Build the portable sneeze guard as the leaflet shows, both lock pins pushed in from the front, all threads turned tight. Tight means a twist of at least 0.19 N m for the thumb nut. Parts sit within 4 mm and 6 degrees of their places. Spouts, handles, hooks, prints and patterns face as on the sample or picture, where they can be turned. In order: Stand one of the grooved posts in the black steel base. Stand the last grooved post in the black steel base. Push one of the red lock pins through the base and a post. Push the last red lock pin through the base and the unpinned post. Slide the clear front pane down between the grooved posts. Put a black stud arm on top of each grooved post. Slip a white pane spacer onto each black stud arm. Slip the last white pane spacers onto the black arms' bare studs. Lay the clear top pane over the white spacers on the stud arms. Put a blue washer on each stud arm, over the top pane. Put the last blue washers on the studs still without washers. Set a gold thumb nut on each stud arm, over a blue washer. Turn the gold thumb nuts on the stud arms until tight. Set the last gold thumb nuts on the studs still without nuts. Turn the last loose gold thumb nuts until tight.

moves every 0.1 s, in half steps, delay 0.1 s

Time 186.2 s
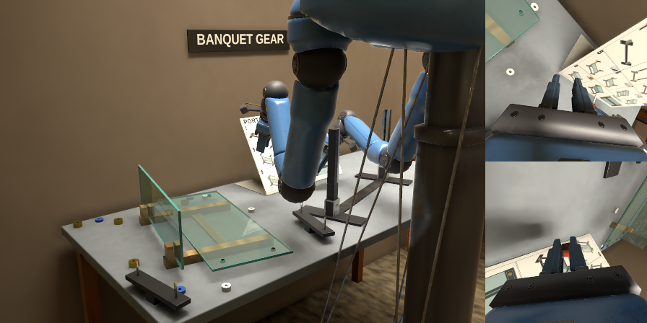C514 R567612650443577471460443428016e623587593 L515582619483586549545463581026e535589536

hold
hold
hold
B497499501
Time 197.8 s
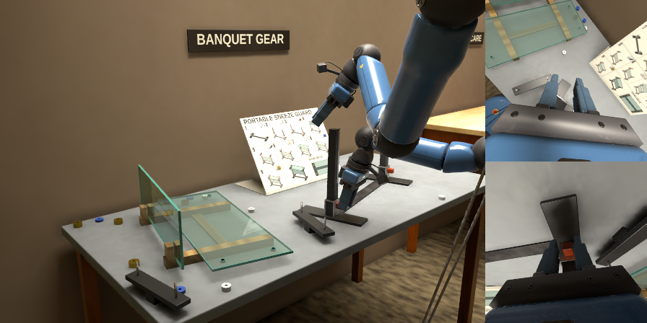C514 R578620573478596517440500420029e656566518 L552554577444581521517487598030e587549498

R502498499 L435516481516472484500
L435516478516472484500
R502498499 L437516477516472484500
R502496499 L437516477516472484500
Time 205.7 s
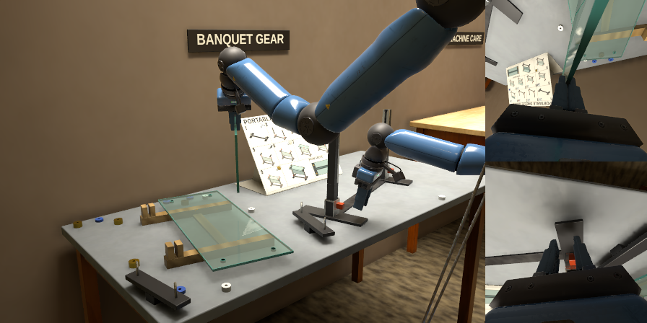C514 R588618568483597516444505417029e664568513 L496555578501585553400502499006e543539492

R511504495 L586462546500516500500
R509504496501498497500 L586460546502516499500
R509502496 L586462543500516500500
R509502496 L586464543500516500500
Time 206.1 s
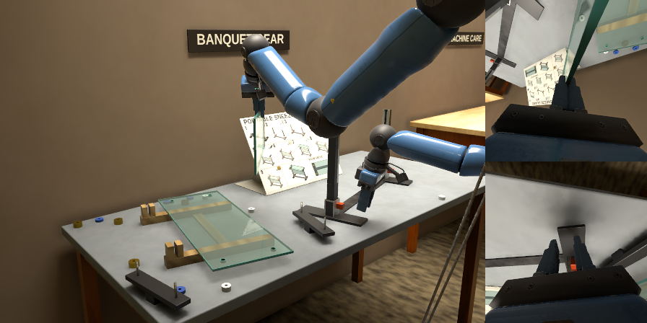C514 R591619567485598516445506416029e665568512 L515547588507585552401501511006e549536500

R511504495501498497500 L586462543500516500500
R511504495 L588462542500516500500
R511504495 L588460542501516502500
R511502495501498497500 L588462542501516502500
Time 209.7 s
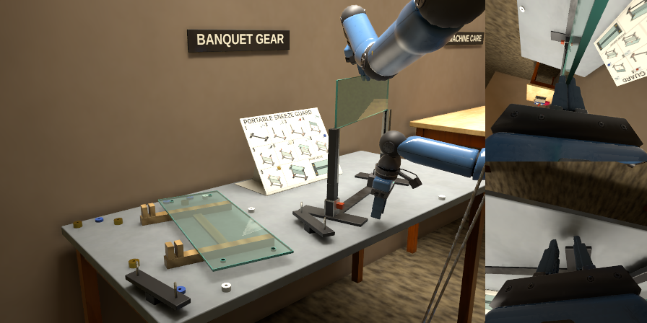C514 R600624563492598517450511414029e671568508 L606526629535582546420500560006e586507528

L501510497
L499508498
hold
hold
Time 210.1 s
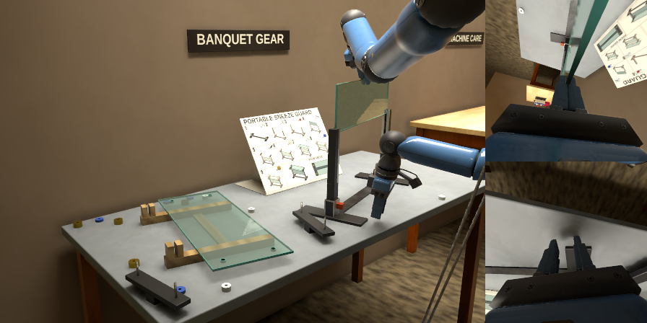C514 R600624563492598517450511414029e671568508 L606529629535582546420500560006e586509527

hold
L501508497
L501524497
L502540499
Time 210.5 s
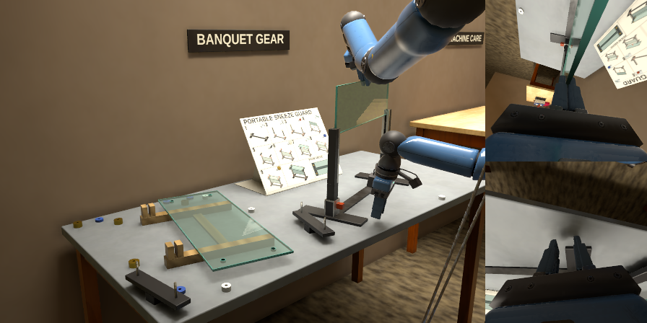C514 R600624563492598517450511414029e671568508 L606531629534582546420500560006e586509527

L501550497
L501554497
L499554498
L499552498
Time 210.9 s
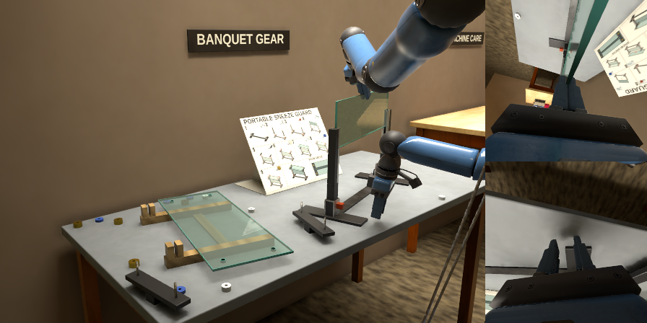C514 R600624563492598517450511414029e671568508 L606542629535582546420500560006e586515525

L501554497
L501552497
L501554497
L499554498
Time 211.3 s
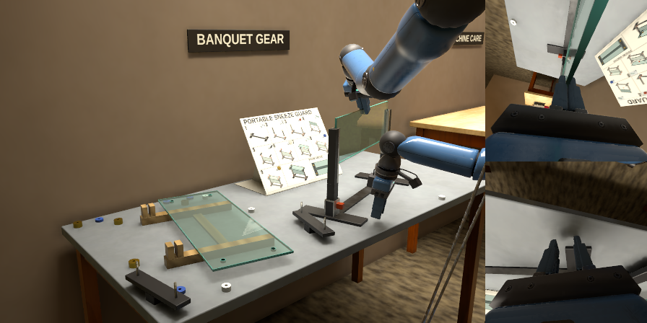C514 R600624563492598517450511414029e671568508 L606554629535582546420500560006e586519523

L499550498
L501540497
L501528497
L501514497
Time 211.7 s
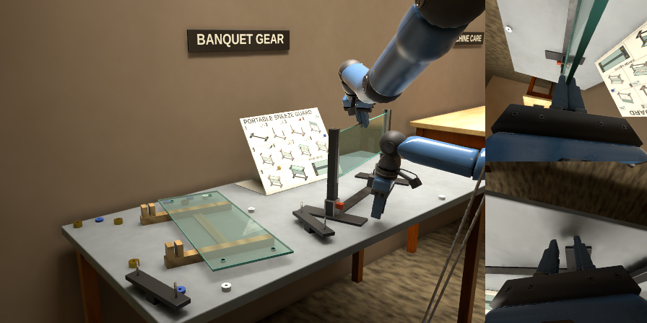C514 R600624563492598517450511414029e671568508 L606566629535582546420500560006e586520522

L500508500500500500519
hold
hold
hold
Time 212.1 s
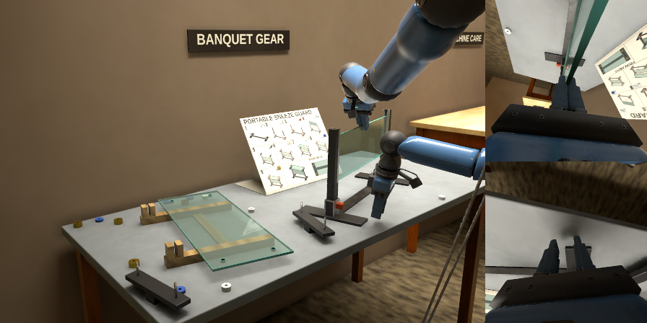C514 R600623563491598517450511414029e671568508 L606568629534582546420500560006e587519523

hold
hold
hold
hold
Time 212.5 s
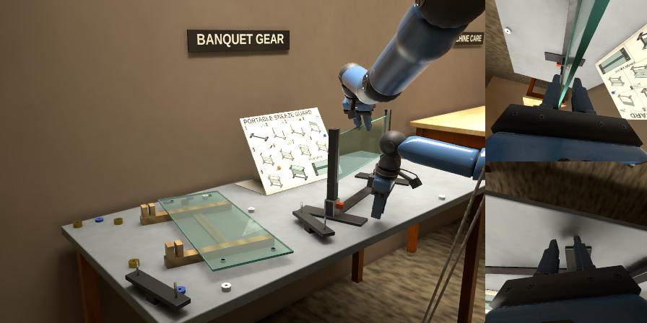C514 R600624563492598517450511414029e671568508 L606568629535582546420500560025e586520522

hold
R496498498500500500533 L497486495500500500538
R491498497500502500500 L491472489
R485496496500506500500 L472460480500498500500
R479492494501508502500 L453454473499494498500
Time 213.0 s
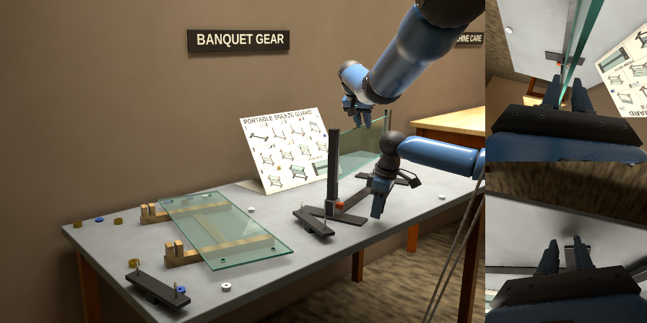C514 R600623563492598517450511414029e671568508 L605565628535582546420500560027e586522521

R478492496502508503500 L431466464498488497500
R478492496499508503500 L415482458498484497500
R477494494499508503500 L407496454498484497500
R477494494501508502500 L406504449498484497500
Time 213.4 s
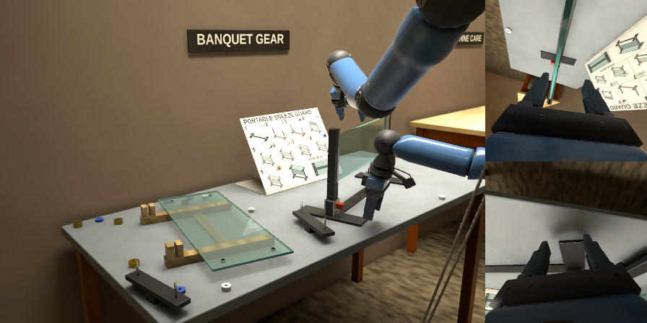C514 R595622562491598518444510417062e668568510 L591558621532582548415502553063e580530515

R478494496501508502500 L409510445498482497500
R478494496501508504500 L412514443499482498500
R478494496501510504500 L414518442499482498500
R478494496501510502500 L417522440497482499500
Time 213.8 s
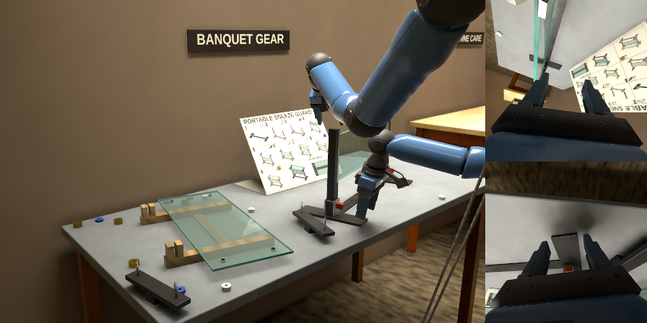C514 R590621561491598519440510421062e665568511 L573559611528581551410504542063e572540506

R477494494501508502500 L420524438498482501500
R477494494499508503500 L422526434500482500500
R478494496499508503500 L426528432500482500500
R478494496502508503500 L427530431500482500500
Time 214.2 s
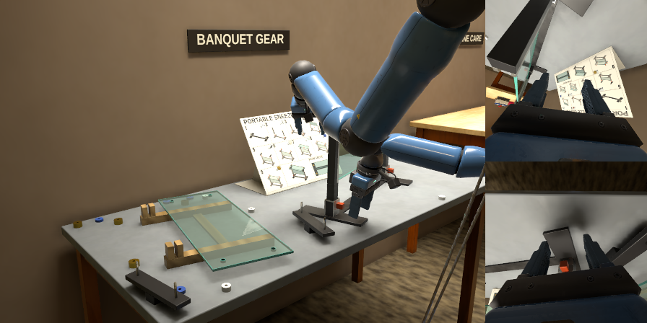C514 R585620560490597520433509426062e662567512 L552565595520582554404505528063e567549495

R478496496502508503500 L430530427500482500500
R478496496499508503500 L433530424497482499500
R478494496499508503500 L435530423497482499500
R478494496501508502500 L436530422498480501500
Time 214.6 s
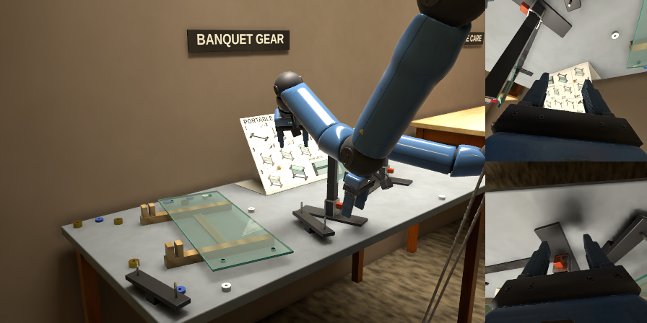C514 R580619559489597522429508430062e658567513 L537572579513582556401506514063e565556482

R479496494501510502500 L438532421498480501500
R477494494502510503500 L438530421498482501500
R477494494502508503500 L437530419498482501500
R479496494499508503500 L437530419500480500500
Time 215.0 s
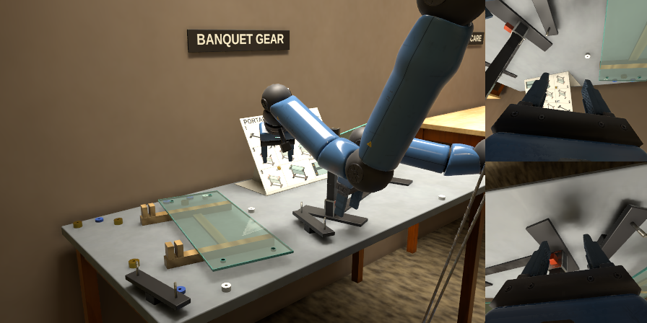C514 R575618558489597523424507436062e655566514 L522578561504582557400505500063e565561470

R479494494499508503500 L437530419500480500500
R478494496502508503500 L438530421498480501500
R479496494502508503500 L438528421498480501500
R479494494501508502500 L439528418499480503500
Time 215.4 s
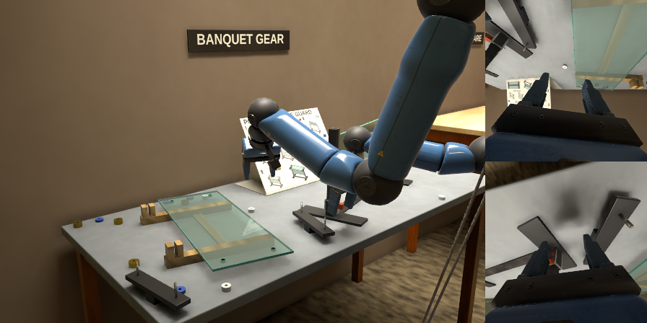C514 R570617557489596524420506440062e651565514 L510584546497582557401505487063e567564460

R478492493501508502500 L439530418499480503500
R478494493502508503500 L439530418498480501500
R479496494501508504500 L440528417498480501500
R479494494499508503500 L440528417498480501500
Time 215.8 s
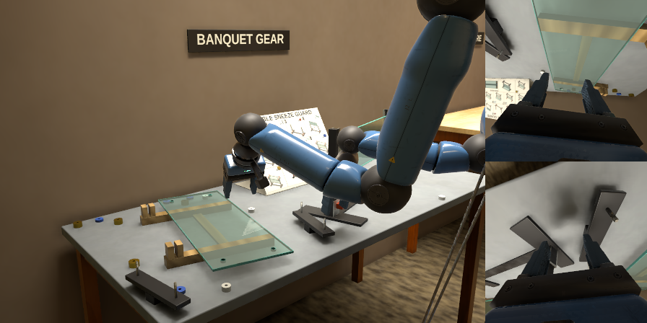C514 R566616555489596526417505445062e648564515 L496591528487582555404504472063e568566453

R478494493501508502500 L440528417498480501500
R478494493502510503500 L440528417499480503500
R479494494502510503500 L439528416499480503500
R479494494501508502500 L441528414498478501500
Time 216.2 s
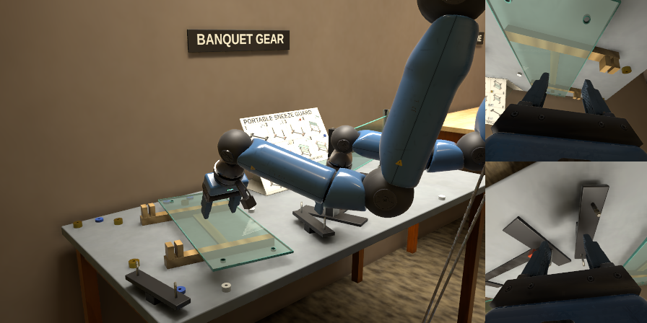C514 R560614554488595528412503452062e644563515 L481598507477582552410503456063e568566449

R479494494501508502500 L441526414498478501500
R479494494501508504500 L441526414499480503500
R479494494501508504500 L442526416499480503500
R479494494501508502500 L444526415499478503500
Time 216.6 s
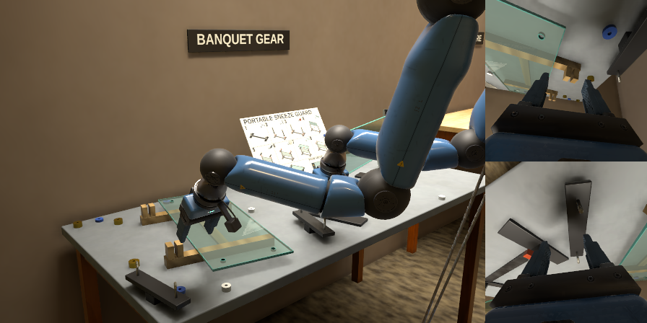C514 R556613553488595530409502458062e640561515 L468604488469582548418502442063e564565446

R479494494501508502500 L445526414498480504500
R481494493502508503500 L447524417498482501500
R484496494501506502500 L460518436498484501500
R491498497500504500500 L472510458498488501500
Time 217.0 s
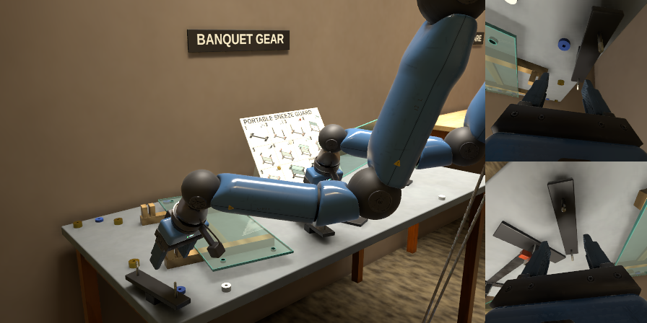C514 R551612551488594532407501464062e636560515 L456610469461582542428501431063e558564442

L488506482
R500498500 L497500495
hold
hold
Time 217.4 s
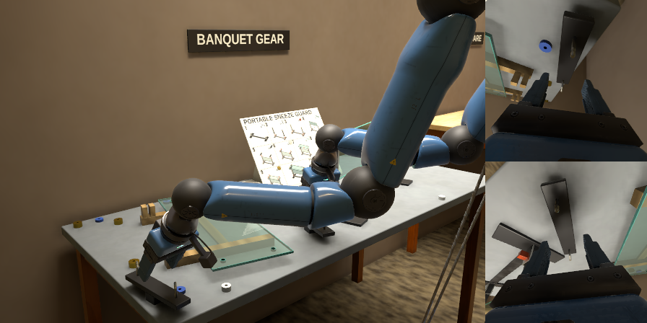C514 R550612551489594532406501465062e634559515 L452612463459582540431501427063e556563441

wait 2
L501500502
hold
L501500502
hold
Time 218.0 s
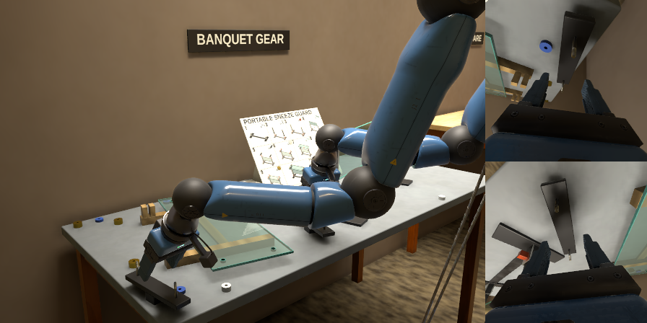C514 R550612551489594532406501465062e634559515 L452612463459582539432500427063e556563441

hold
L500500500
R500506500 L498506501
R499516503 L497514502
R499526506501500502500 L496522505
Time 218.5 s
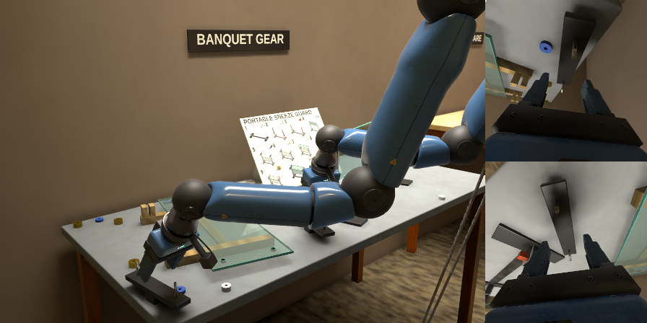C514 R550613551489594532406501465062e634559515 L452613464459582539431500427063e556563441

R498534508 L493532507
R498538508 L493536507
R498538508 L492536506501498502500
R500534507 L492532506
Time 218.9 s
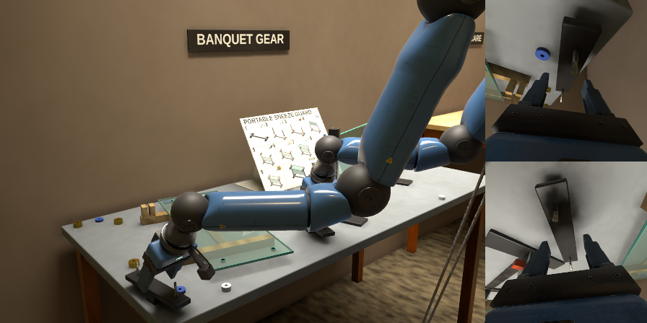C514 R549621553488594532406500465062e634558515 L450620465458582540432500427063e554562442

R500528507 L494526506
R501520504499500503460 L498518504498500501460
R501510502499500503460 L498510501498500501460
R500504500500500500460 L500502500500500500460
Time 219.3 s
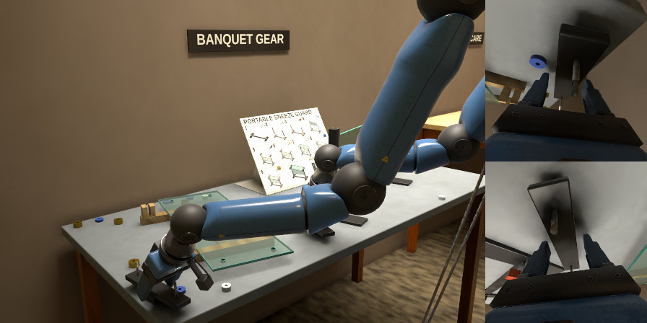C514 R549626554488594532406500465062e633558516 L449625466457582539432500427063e552561442

hold
R499500498500500500460 L500500500500500500460
R500498500500500500462 L500500500500500500460
L500500500500500500490
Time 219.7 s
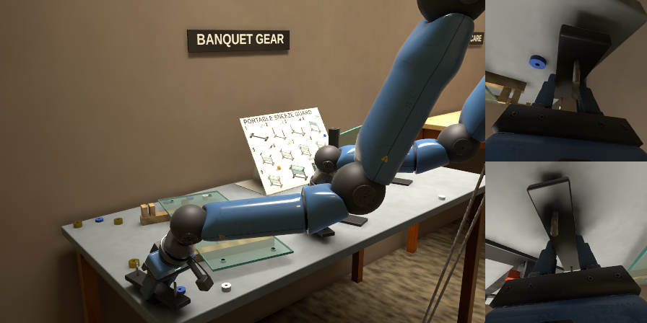C514 R549627554488594532406500465038e633558516 L449626466457582539432500427038e552561442

R500498500 L500500500500500500490
L500500500500500500490
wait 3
R500486500 L500486500
R501468502 L503470501
R501448509499500498500 L508452509
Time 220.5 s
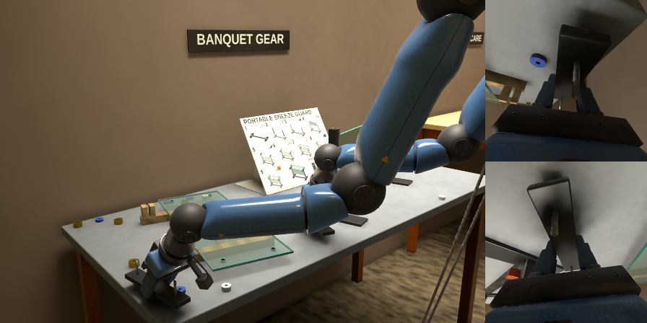C514 R549625554488594532406500465038e633558516 L449624466458582539432500427038e552561442

R497434521498502497500 L519440518499500498500
R493430543494502494500 L536442536
R490434564491502489500 L550452553499500498500
R485438575491502489500 L556460563
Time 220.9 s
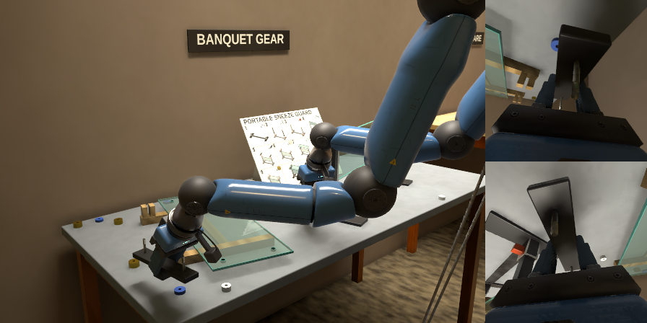C514 R548611561491595529406502466038e631556519 L455612472458582538432500426038e558563444

R484438578491502489500 L559460567499500498500
R489436577491502489500 L560460566
R492434575490502492500 L561458563500498500500
R498434573491502494500 L563460562499498498500
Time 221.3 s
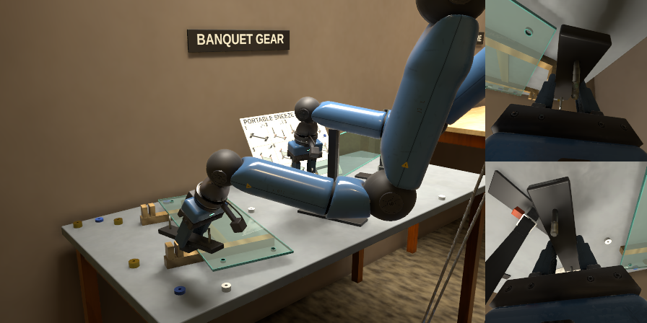C514 R545597578500598521406507467038e619546530 L468604486459583537433500426038e568566446

R504434574493500493500 L562460564
R512436576494498494500 L562458564
R520440578493496497500 L563460562500500500500
R529444577494494499500 L563458562
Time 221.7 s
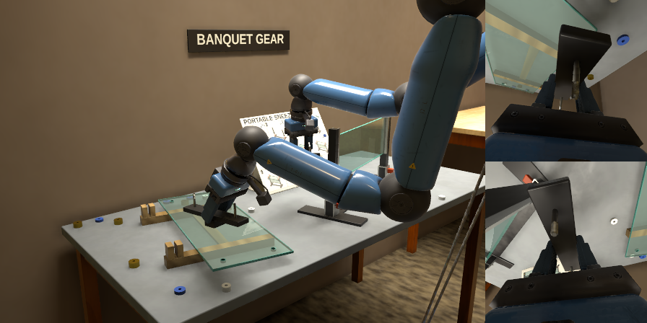C514 R546584595504599515406509466038e612533543 L482595501459584536434499425038e575567447

R538448576497494499500 L563458562499500498500
R548454576498492501500 L563460562499498498500
R553458576499490503500 L563460562
R558462572499488503500 L563458562
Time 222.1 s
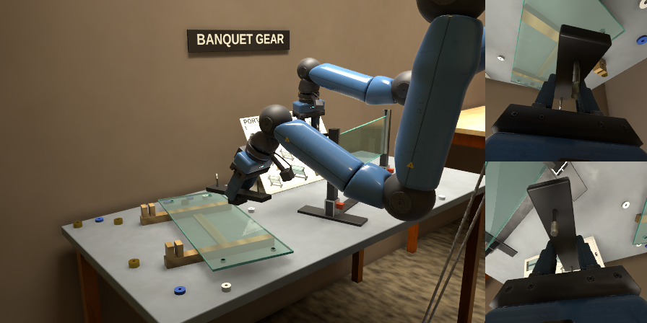C514 R555573612503599513408507460038e614527553 L495586514459584534435499424038e578568449

R564466571499488503500 L564458561
R569468567501488504500 L564460561
R573470562502488506500 L564460561503498501500
R575470558502486503500 L566458559
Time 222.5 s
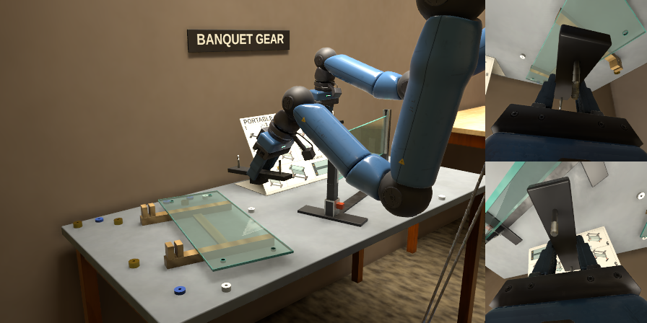C514 R570566628498599513412504452038e622527562 L509577528459584535435499424038e578567453

R576472557502486503500 L566460559
R578472556502486506500 L566458559500498500500
R580472555502486506500 L566460559
R581472554503486505500 L568460558503498501500
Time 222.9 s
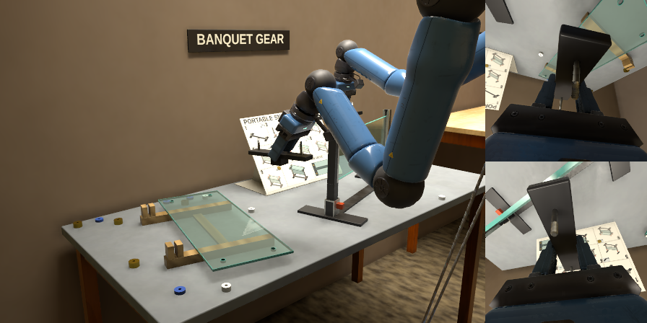C514 R587560641492599513418501442038e631528569 L524569541458584534436499423038e577566461

R581474554503486505500 L566460557
R580476552503486505500 L566458557
R580474552503486505500 L568458558501498502500
R580476555506486506500 L568460558
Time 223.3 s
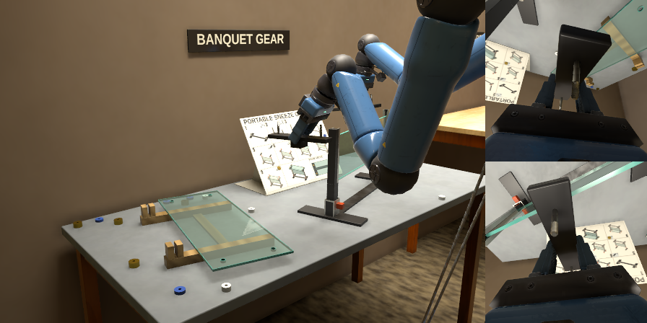C514 R605555653487598514425500434038e641527575 L539560555457583535437500422038e579563473

R581480557507486507500 L568464558503498501500
R583484556507486507500 L569468557503498501500
R583486556507486507500 L570472559501498502500
R582494551507488507500 L570480559
